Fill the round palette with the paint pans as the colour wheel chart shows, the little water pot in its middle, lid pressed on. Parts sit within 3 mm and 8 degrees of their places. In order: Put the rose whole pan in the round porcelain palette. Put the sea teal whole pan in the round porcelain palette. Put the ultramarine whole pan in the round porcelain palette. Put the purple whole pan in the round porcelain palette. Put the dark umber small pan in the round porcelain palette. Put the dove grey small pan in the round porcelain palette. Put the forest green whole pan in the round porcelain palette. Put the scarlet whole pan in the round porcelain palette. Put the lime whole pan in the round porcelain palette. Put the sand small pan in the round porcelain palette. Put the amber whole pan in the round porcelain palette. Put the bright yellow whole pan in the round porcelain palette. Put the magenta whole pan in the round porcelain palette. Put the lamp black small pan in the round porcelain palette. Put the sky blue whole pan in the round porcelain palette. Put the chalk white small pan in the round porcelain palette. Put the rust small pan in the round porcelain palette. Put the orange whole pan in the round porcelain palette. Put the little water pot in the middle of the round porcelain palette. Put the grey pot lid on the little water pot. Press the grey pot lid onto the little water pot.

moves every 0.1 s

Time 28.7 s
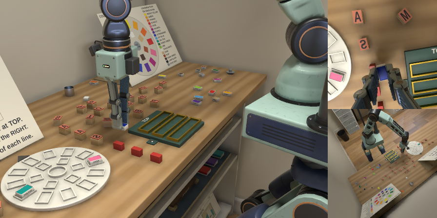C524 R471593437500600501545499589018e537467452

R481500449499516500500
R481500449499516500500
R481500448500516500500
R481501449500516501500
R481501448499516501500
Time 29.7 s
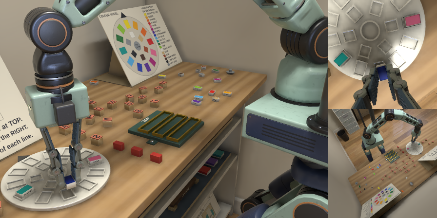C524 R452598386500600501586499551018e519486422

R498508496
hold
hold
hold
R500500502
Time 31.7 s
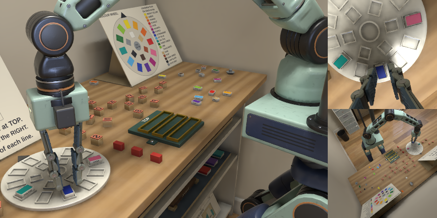C524 R452597387500600500587500550025e519485423

R520481531500497500500
R526489542500496499500
R528495545500496499500
R528498546500496499500
R529499546500496499500
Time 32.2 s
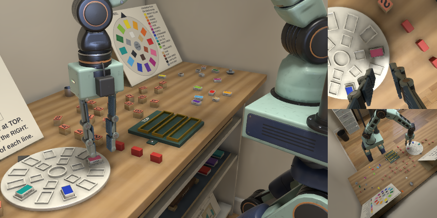C524 R467593410500600500582500557033e531471435

R529500547501496499500
R528500547501496500500
R528500546501496500500
R528500547500496499500
R529500547500496499500
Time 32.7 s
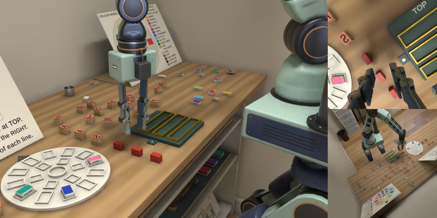C524 R483593436499600499578501563033e544462446

R528500546501496499500
R528500546501496499500
R527500546501497499500
R529500547501497499500
R529500546501496500500
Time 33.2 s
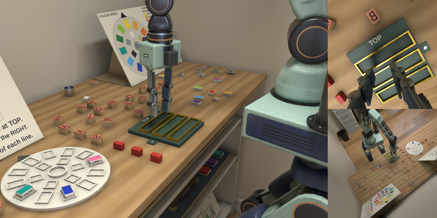C524 R498593462500600500573500568033e555457454

R528500546501496500500
R528499546501496499500
R528500546501496499500
R528500547501496499500
R529501548500496499500
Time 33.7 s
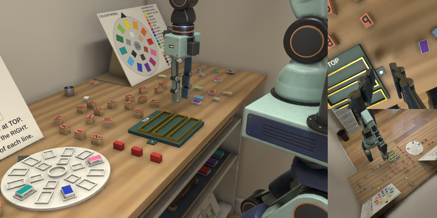C524 R514593487500600500568500574033e563456460

R529503546500496500500
R528508544501496500500
R525515540501496499500
R518521529501497499500
R508525514
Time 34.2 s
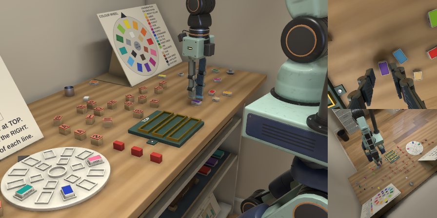C524 R526599506500600499563501578033e563458470

R502521503
R500510500
hold
hold
hold
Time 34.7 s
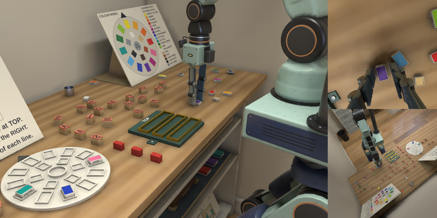C524 R527604507500600500563500578033e560460474

R499500500500500500479
hold
hold
hold
hold
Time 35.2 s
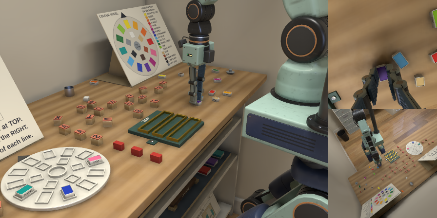C524 R527604507500600500563500578018e560460474

hold
R500492499
R499479499
R493473488500499500500
R483477471
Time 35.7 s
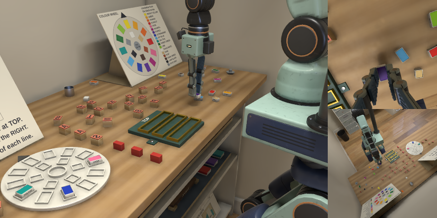C524 R524596503500600500562500578018e564457468

R476486459500499500500
R473493454500498500500
R472497452499498500500
R472499452499498500500
R472500454499498500500
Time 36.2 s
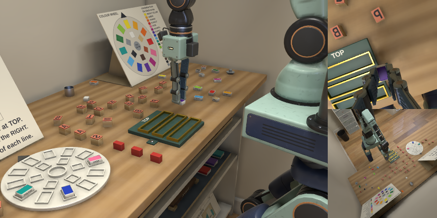C524 R510593478501600501560499580018e563455458

R472500453
R472501452499498501500
R472500453499498501500
R472500453
R473500453499498500500
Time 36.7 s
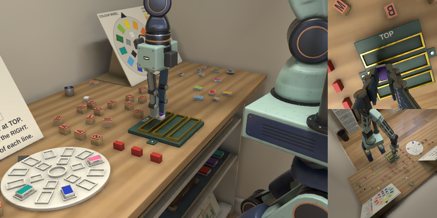C524 R494593453501600501557499582018e554458453

R473500453
R473500453499498501500e479508493
R472500453e478510492
R472500454499498501500e477511488
R473500453e477513485
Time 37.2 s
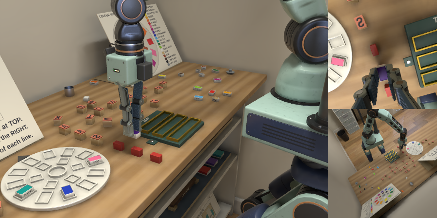C524 R481593430500600500555500584018e542463447

R473500453499498500500e477514483
R473501453
R473501454499498501500
R473503454
R473507455499498501500
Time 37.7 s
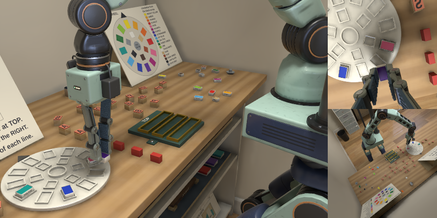C524 R464594401501600500552500586018e529472437

R479512464
R487517478
R494515491
R498508497
hold
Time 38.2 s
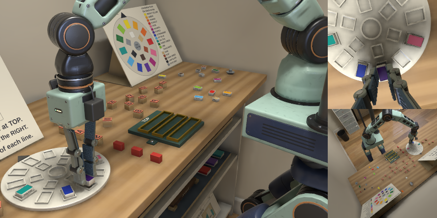C524 R459600393500600499551501586018e521480430

R500500501
hold
hold
R500501500
R499503501500499500500
